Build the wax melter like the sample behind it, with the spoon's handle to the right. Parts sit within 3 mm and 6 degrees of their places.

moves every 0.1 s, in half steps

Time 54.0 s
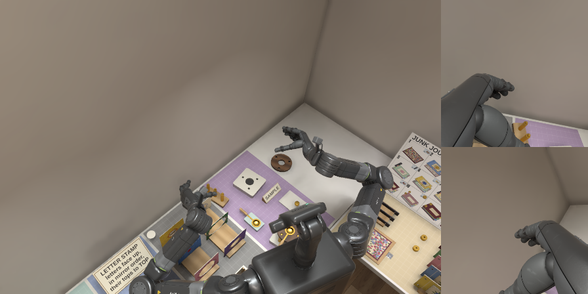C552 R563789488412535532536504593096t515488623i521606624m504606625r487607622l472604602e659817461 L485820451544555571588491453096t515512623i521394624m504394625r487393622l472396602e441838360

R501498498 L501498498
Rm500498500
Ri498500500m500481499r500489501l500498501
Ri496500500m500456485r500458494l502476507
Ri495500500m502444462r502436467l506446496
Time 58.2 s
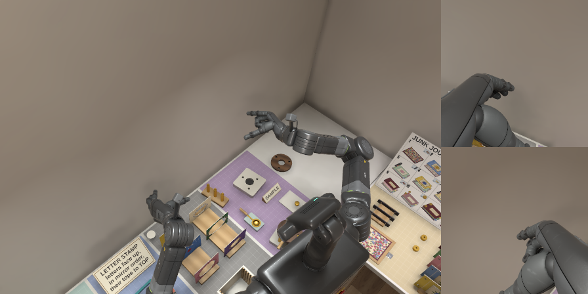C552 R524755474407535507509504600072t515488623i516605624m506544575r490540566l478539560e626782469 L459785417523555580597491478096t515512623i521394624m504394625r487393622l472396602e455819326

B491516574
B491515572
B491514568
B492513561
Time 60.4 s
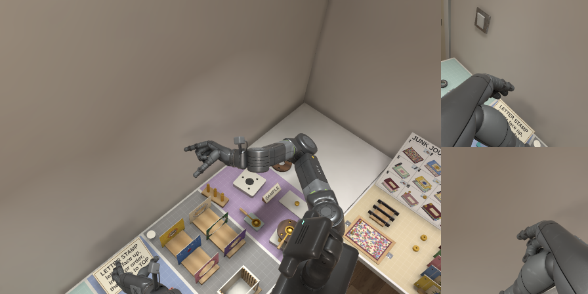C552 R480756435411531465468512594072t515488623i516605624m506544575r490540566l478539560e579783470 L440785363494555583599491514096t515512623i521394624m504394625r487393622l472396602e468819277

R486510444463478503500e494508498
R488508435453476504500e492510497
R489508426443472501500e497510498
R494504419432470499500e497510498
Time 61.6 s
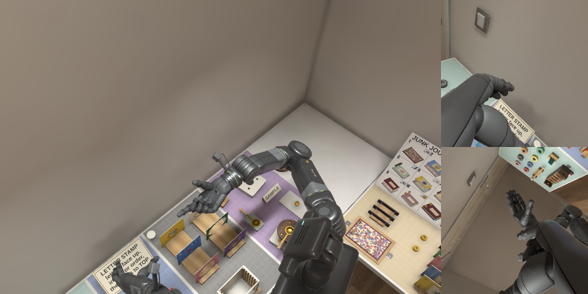C552 R480744394436437456465575444072t515488623i516605624m506544575r490540566l478539560e575791468 L440786362494555583599491514096t515512623i521394624m504394625r487393622l472396602e468819277

R493452517366470454500e493522493
R482464536366470451500e493524493
R472478554362472449500e493526493
R464498568362476449500e493526490
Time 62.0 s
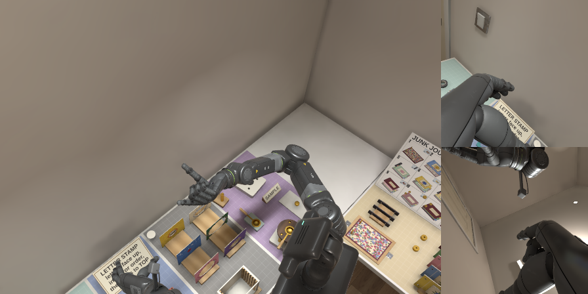C552 R475737403417445503498497400072t515488623i516605624m506544575r490540566l478539560e574795467 L440785362494555583599491514096t515512623i521394624m504394625r487393622l472396602e468819277

R456520579361478450500e495526489
R454542582364482453500e495526489
R454562582366488454500e495526489
R457584578369494456500e494522491
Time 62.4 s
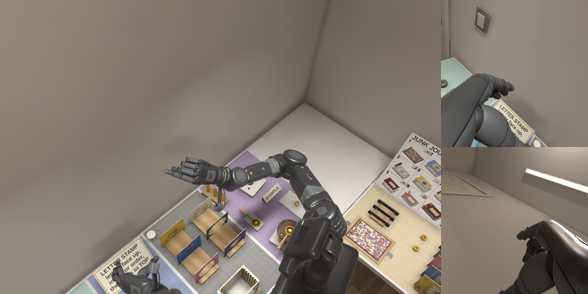C552 R465747421403496522492415448072t515488623i516605624m506544575r490540566l478539560e573800465 L440786362494555583599491514096t515512623i521394624m504394625r487393622l472396602e468819277

R463602572375502458500e497520490
R472616564383508461500e497518490
R484622550392514462500e497516490
R493628537399518463500e496516492
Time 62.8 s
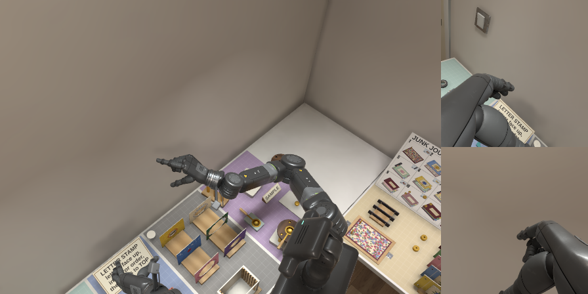C552 R458772434409540509464412531072t515488623i516605624m506544575r490540566l478539560e572804463 L440785363494555583599491514096t515512623i521394624m504394625r487393622l472396602e468819277

R505626528408522464500e496516492
R513618519421526466500e496514492
R521608512433526467500e496512492
R525598506443526469500e496510495
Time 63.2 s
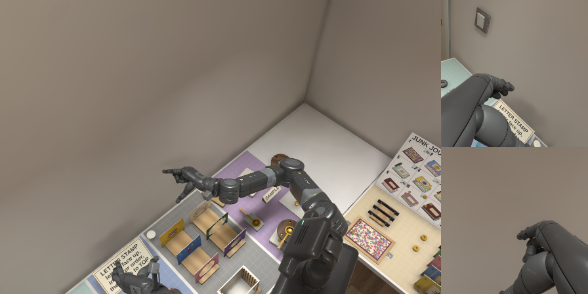C552 R460799439422562492457457580072t515488623i516605624m506544575r490540566l478539560e572808461 L440785362494555583599491514096t515512623i521394624m504394625r487393622l472396602e468819277

R529586501451526472500e496508495
R530572496460522477500e496506495
R526554494470518481500e498506496
R523542495477514484500e498504496
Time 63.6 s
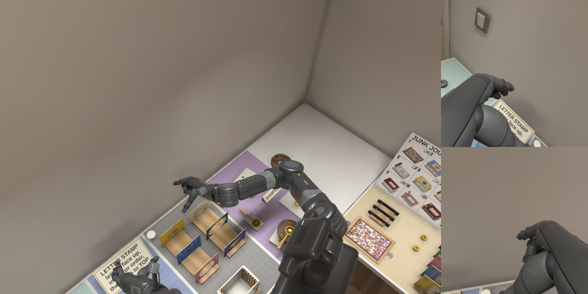C552 R466816438432571483467491594072t515488623i516605624m506544575r490540566l478539560e572810460 L440786362494555583599491514096t515512623i521394624m504394625r487393622l472396602e468819277

R517528497485512487500e497502498
R511514498493506493500
R504504498
R501498498500500500500
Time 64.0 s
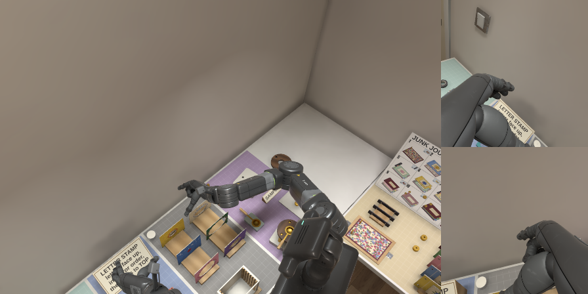C552 R469820438435574481472500596072t515488623i516605624m506544575r490540566l478539560e572810460 L440785362494555583599491514096t515512623i521394624m504394625r487393622l472396602e468819277

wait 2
R503498500
hold
R494504498502496497500t500505501i499495501
R477512498505486493500t500511501i499489501
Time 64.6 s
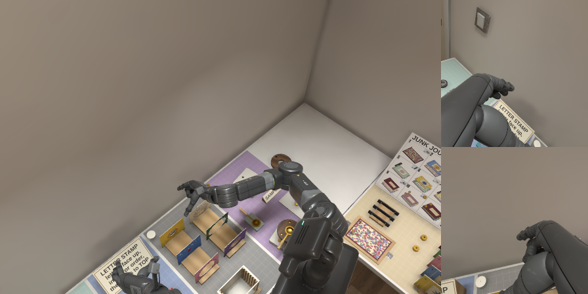C552 R468821437437575480470499595068t515490624i515602625m506544575r490540566l478539560e571810460 L440785362494555583599491514096t515512623i521394624m504394625r487393622l472396602e468819277

R465520497507480490500t500511501i500489501
R461524497508478489500t500513500i500488500
R461524497508478489500t500512500i500487500
R462524495508478489500t500513500i500488500
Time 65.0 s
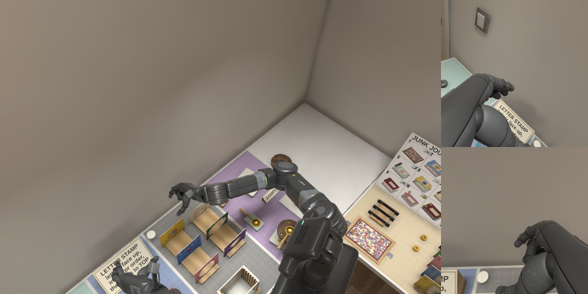C552 R459827437447581475455497589044t515506624i515586625m506544575r490540566l478539560e567809459 L440785362494555583599491514096t515512623i521394624m504394625r487393622l472396602e468819277

R462524495510478490500t500507500i500493500m500500499
R462524495510476490500t501519498i502482498m500500497r500501498l501500498
R462524495508476489500t500502500i500499500m500499500r500501500l501500500
R461522497508478489500t500510499i500490499m500500499r500500499l500500499
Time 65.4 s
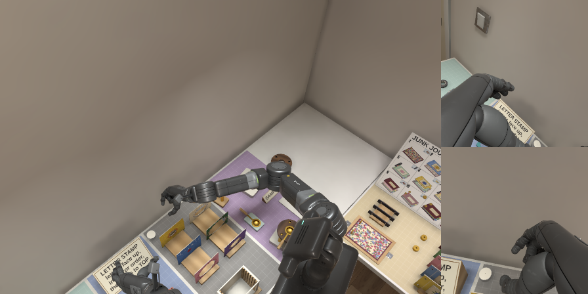C552 R451833436459587473440496580026t516518624i516575625m506543573r490541565l479539559e560808457 L440785362494555583599491514096t515512623i521394624m504394625r487393622l472396602e468819277

R461524497510478490500t499494501i499508501m500500501r500500501l500500501e461484492
R462524495510478490500m500500501
R462526495508478489500
R460528494508478489500t500497500
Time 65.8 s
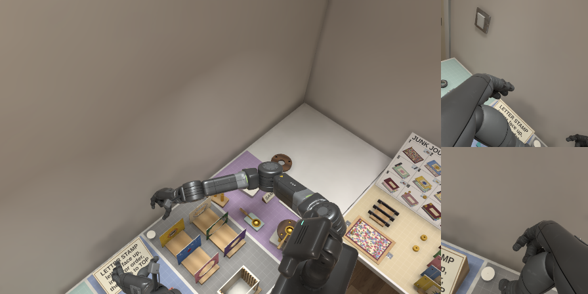C552 R443839435471592473427497568032t515514625i515580625m506543574r490540566l479539560e552805455 L440785362494555583599491514096t515512623i521394624m504394625r487393622l472396602e468819277

R462532495510478490500
R465540494510480490500
R470546494506484492500
R475552494505486493500
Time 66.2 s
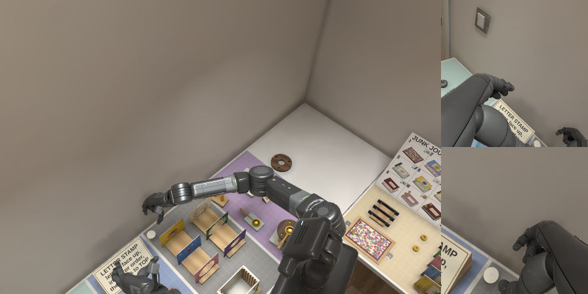C552 R435849434482595474418500557033t515513624i515580625m506543574r490540566l479539560e543805450 L440785362494555583599491514096t515512623i521394624m504394625r487393622l472396602e468819277

R482556494503490495500
R489556495
R495554497
R498554496502500501500
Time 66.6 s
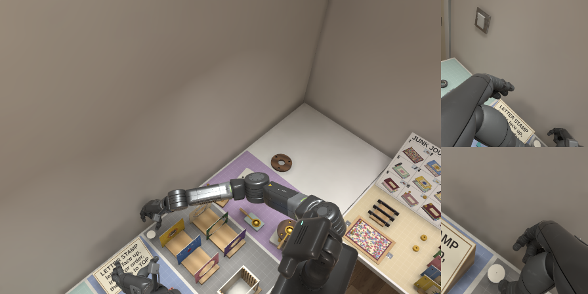C552 R433861433484596475416500554033t515513624i515580625m506543574r490540566l479539560e540808445 L440785362494555583599491514096t515512623i521394624m504394625r487393622l472396602e468819277

R499550494
R498546496e493512485
R500534497
hold
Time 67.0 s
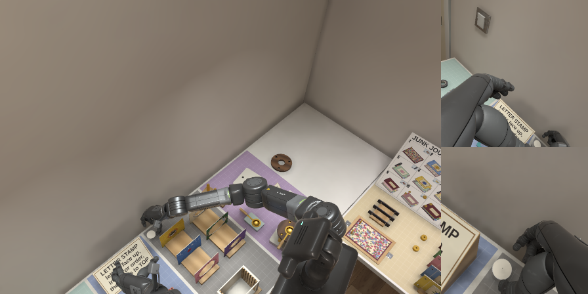C552 R432870432484596475416500554033t515513624i515580625m506543574r490540566l479539560e538811442 L440786362494555583599491514096t515512623i521394624m504394625r487393622l472396602e468819277

R503502500
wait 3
R503496500
R503494500
hold
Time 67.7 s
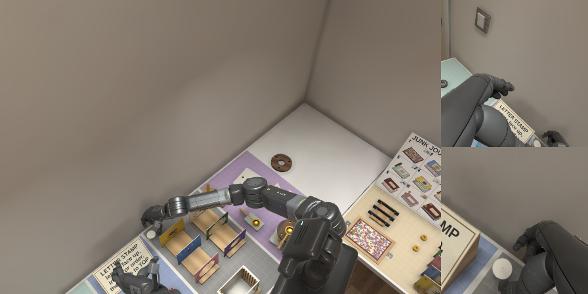C552 R432870432484596476416500555033t515513624i515580625m506543574r490540566l479539560e538812441 L440785362494555583599491514096t515512623i521394624m504394625r487393622l472396602e468819277

hold
hold
R501520498
R499542494
R499546492500498500500
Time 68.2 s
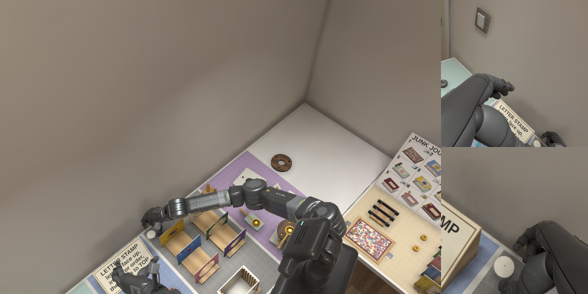C552 R432874431484596475416500554033t515513624i515580625m506543574r490540566l479539560e538813439 L440785362494555583599491514096t515512623i521394624m504394625r487393622l472396602e468819277

R498532496t500504500i500497500
R500520497t500506500i500495500
R501510498i500495500
Rt500505500i500495500
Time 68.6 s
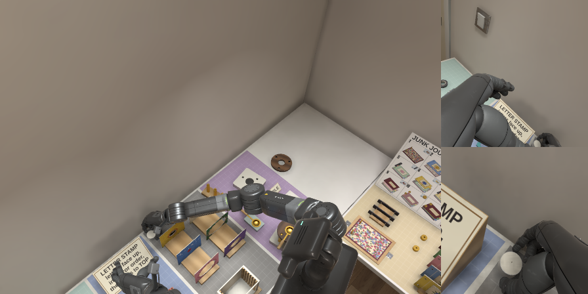C552 R431880431484596475416500554027t515518624i515576625m506543574r490540566l479539560e537815437 L440785362494555583599491514096t515512623i521394624m504394625r487393622l472396602e468819277

Rt500504500i500495500
Rt500504500i500495500
Rt500504500i500495500
Rt500504500i500495500
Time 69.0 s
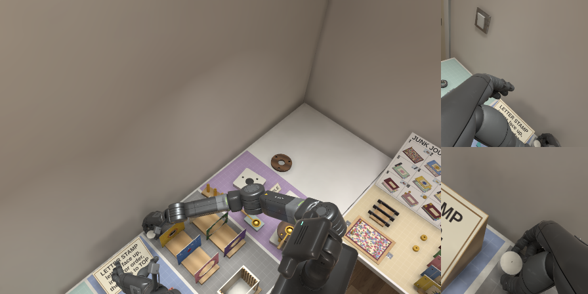C552 R431880431484596475416500554020t515522625i515572626m506543574r490540566l479539560e537815437 L440785362494555583599491514096t515512623i521394624m504394625r487393622l472396602e468819277

Rt500503499i500496499m500500499
R503490500t501507498i501492498m500500497r500500498l500500498
R503462500t501511497i501489497r500500497l501500497
R503428502m500500497
R510404507498502503500t501512498m500500497r500500497l501501497e515468540
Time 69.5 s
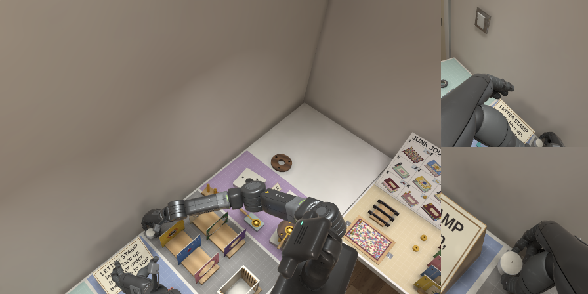C552 R431872431484596476416500554019t515523624i515570625m506543571r490540563l479539557e538813440 L440786362494555583599491514096t515512623i521394624m504394625r487393622l472396602e468819277

R521400512495504507500i501490498m500500497r500500497e528468550
R546414528491508513500m500500497l500500498
R571436541484512518500i501489498m500500497r500500497l500500498
R588458553481514523500
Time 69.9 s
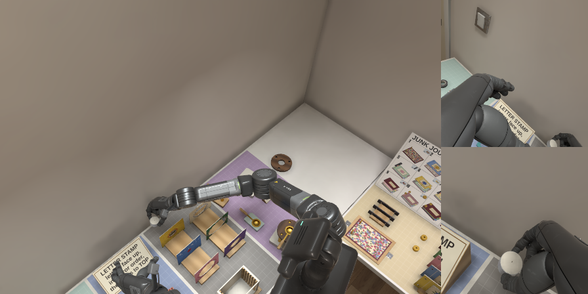C552 R440855436474592471419496559019t515523624i515571625m506543568r490540560l479540555e550810452 L440786362494555583599491514096t515512623i521394624m504394625r487393622l472396602e468819277

R595470556481516526500m500500497r500501497l500501498
R597476557480516528500
R595478556480516528500
R597480557481516523500m500501498r500501498l500501498e624488522
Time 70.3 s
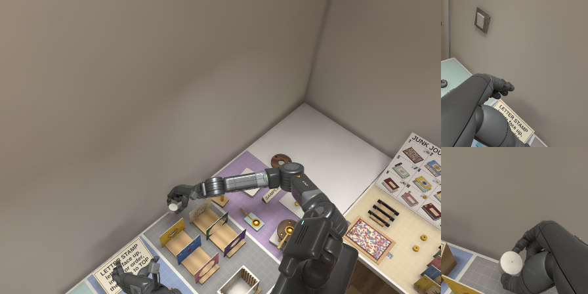C552 R459849448453580463429490569019t515523624i515571625m506543565r490541558l479541553e578812460 L440785363494555583599491514096t515512623i521394624m504394625r487393622l472396602e468819277

R595482553483516520500e614478515
R594486554487518515500e606474509
R594492554489518512500t500510498m500501499r499501499e601470503
R592496553493516507500e590462500
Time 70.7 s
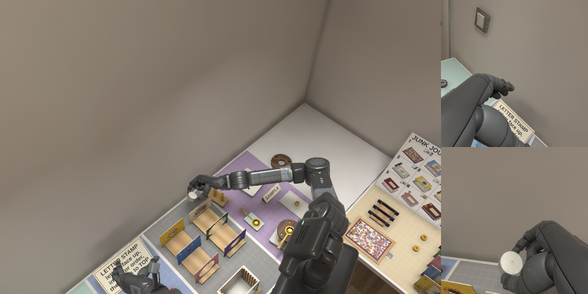C552 R478846460439570463439489579019t515523624i515571625m506545563r490542556l478541551e601807462 L440785363494555583599491514096t515512623i521394624m504394625r487393622l472396602e468819277

R592500553494516501500e582454499
R591506552496518495500e570446501
R591510552498518489500
R589514551503518482500
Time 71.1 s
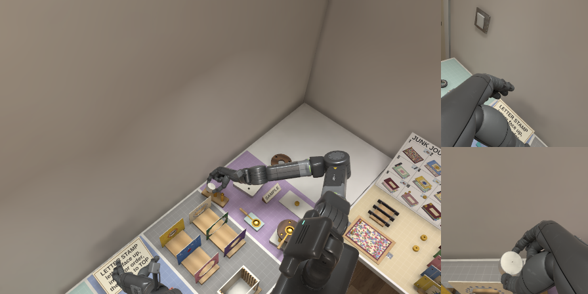C552 R498847472437571469450493586020t515523624i515571625m506545563r490542556l478542551e616795462 L441785363494555583599491514096t515512623i521394624m504394625r487393622l472396602e468819277

R588518553503518478500
R585522550506516475500
R583526549506516470500
R583528549509516467500
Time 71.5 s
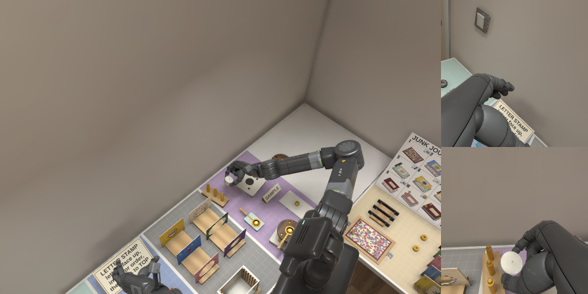C552 R516852483447582479460498592020t515523624i515571625m506545563r490542556l478542551e623781463 L441785363494555583599491514096t515512623i521394624m504394625r487393622l472396602e468819277

R585528550509516467500
R583526549509516467500
R580530547508516469500
R559542535506512475500
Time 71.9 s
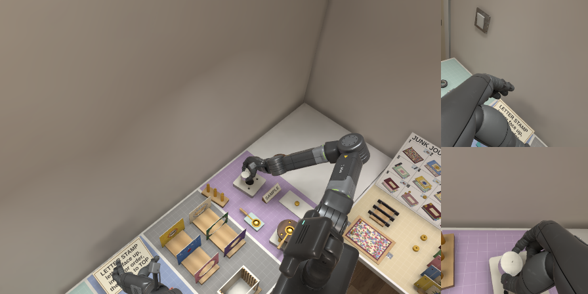C552 R535859495466593489471500596020t515523624i515571625m506545563r490542556l478542551e624773463 L441785363494555583599491514096t515512623i521394624m504394625r487393622l472396602e468819277

R538554522504508483500
R517556507
R504546501
R500524497
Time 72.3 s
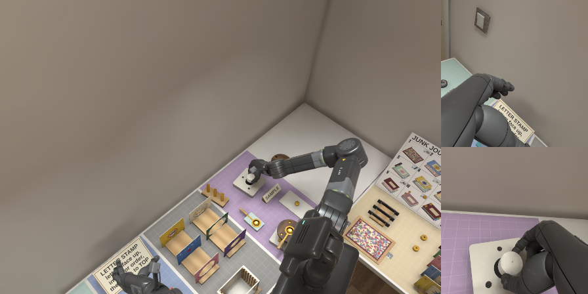C552 R540871498473596492475501597020t515523624i515571625m506545563r490542556l478542551e624780463 L441785363494555583599491514096t515512623i521394624m504394625r487393622l472396602e468819277

R498506499
hold
hold
hold
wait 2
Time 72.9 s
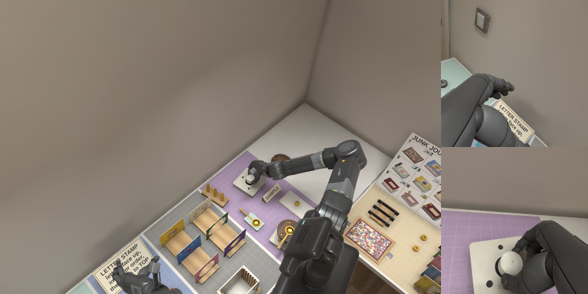C552 R540872498473596492475501597020t515523624i515571625m506545563r490542556l478542551e623782463 L441785363494555583599491514096t515512623i521394624m504394625r487393622l472396602e468819277

R497496498
hold
hold
R500498497
hold
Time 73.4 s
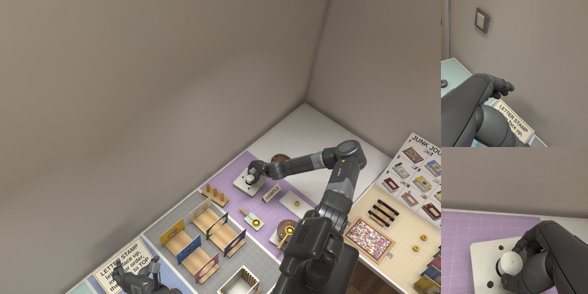C552 R540872498473596492475501597020t515523624i515571625m506545563r490542556l478542551e623782463 L441785363494555583599491514096t515512623i521394624m504394625r487393622l472396602e468819277

R500500497498500499500
R498504499500500497500
R497508500
R497510500
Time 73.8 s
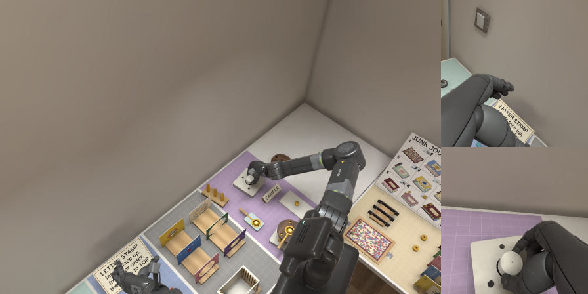C552 R540873498474596492474501597020t515523624i515571625m506545563r490542556l478542551e623784463 L441785363494555583599491514096t515512623i521394624m504394625r487393622l472396602e468819277

R496508499501500498500
R497506498
R500506497
R500506497
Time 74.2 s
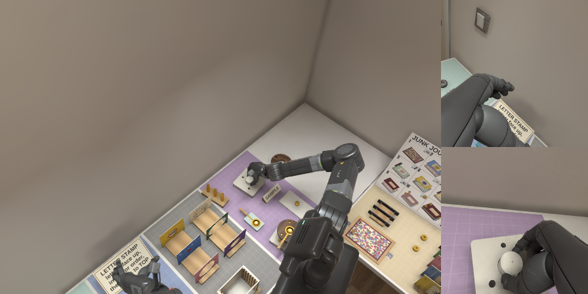C552 R539875498474596492474501597020t515523624i515571625m506545563r490542556l478542551e623786462 L441785363494555583599491514096t515512623i521394624m504394625r487393622l472396602e468819277

R498504499
R498504499
hold
R500498497
hold
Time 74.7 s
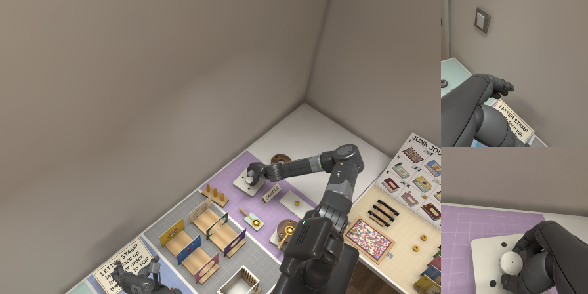C552 R539876498474596492474501597020t515523624i515570625m506545563r490542556l478542551e623787462 L441785363494555583599491514096t515512623i521394624m504394625r487393622l472396602e468819277

hold
Rt499511498i502489498r500501500
hold
hold
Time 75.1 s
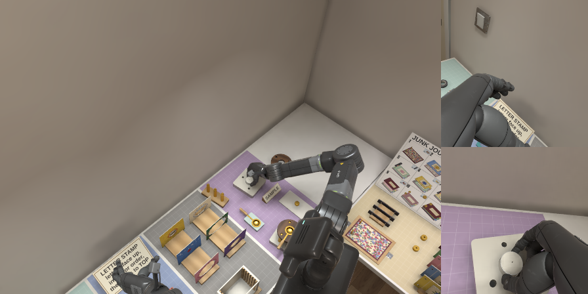C552 R539876498474596492474501597020t514523624i515570625m506545563r490543556l478542551e623787462 L441785363494555583599491514096t515512623i521394624m504394625r487393622l472396602e468819277

Rt500509498i501491498
R500498500t500503499i500497499
Rt501500500i500501500
Rt501499500
Rt500498500i500502500
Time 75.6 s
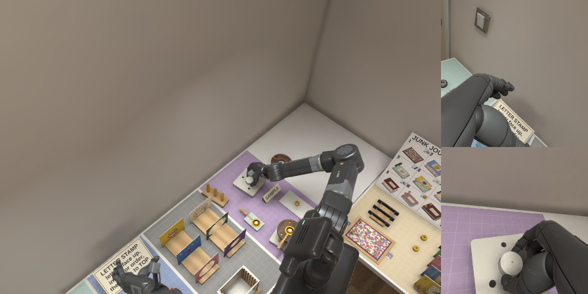C552 R539876498474596492474501597022t514521624i515572625m506545563r490543556l478542551e623787462 L441785363494555583599491514096t515512623i521394624m504394625r487393622l472396602e468819277

Rt500498500i500502500
Rt500495500i500506500m500500501r500499501l500500501
R500498497t501495500i500507500m500499505r500498503l500499504
Ri500507500m500498507r500497505l500499503
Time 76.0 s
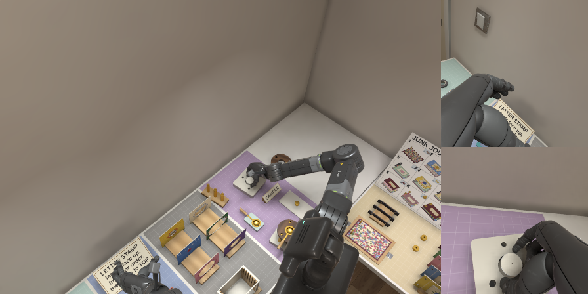C552 R539876498474596492474501597029t514517624i515578625m506544565r490541558l478541553e623787462 L441785363494555583599491514096t515512623i521394624m504394625r487393622l472396602e468819277

Ri500505500m500498508r500499506l501498505
R498494499i500502500m500500506l500500503
R497472498500502500500i500499500m500500504r500500502l500500503
R495444494499502502500t500503500i500498500m500501503r500500504l501499503
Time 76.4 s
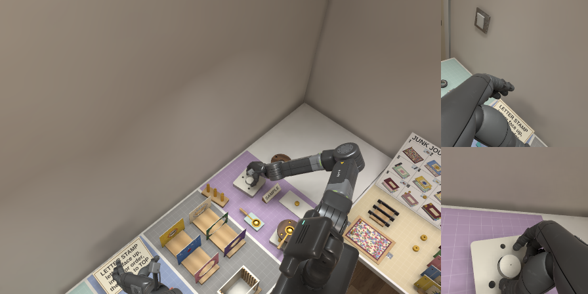C552 R539872498474596492475501597031t515515624i515580625m506543573r490541563l478540557e623785462 L441785363494555583599491514096t515512623i521394624m504394625r487393622l472396602e468819277

R481438479500508510500t500508500i500492500m500500502l501499503
R468450462499516519500t500510500i500488500
R457462450499520526500t500501500i500498500
R454470448500522527500t500505499i500495499m500500498r500500499l500500499
